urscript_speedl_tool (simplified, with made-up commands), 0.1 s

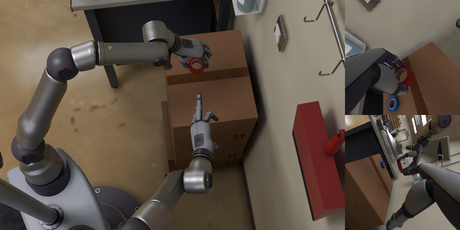R 96 1341 496, 46 73 50, -31 -39 87, 106, tips 17 -13 136, 30 130 131, 5 170 111, -14 75 133. L 38 1337 735, 0 100 0, -97 0 -22, 53, tips 10 -34 138, 27 -104 139, 5 -103 139, -18 -116 134. Camera 2342, -2 93 38, 100 2 0

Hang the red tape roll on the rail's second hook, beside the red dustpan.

right: speedl(in_tool([0.007, 0.063, 0.141, -0.51, -0.29, -0.28]), a=5)
right: rq_move(0)
right: set_thumb([0.000, 0.000, 0.000])
right: set_index([0.000, 0.000, 0.000])
right: set_middle([0.000, 0.000, 0.000])
right: set_ring([0.000, 0.000, 0.000])
left: speedl(in_tool([0.000, 0.000, 0.000, 0.00, 0.00, 0.00]), a=5)
left: rq_move(163)
left: set_thumb([0.000, 0.000, 0.000])
left: set_index([0.000, 0.000, 0.000])
left: set_middle([0.000, 0.000, 0.000])
left: set_ring([0.000, 0.000, 0.000])
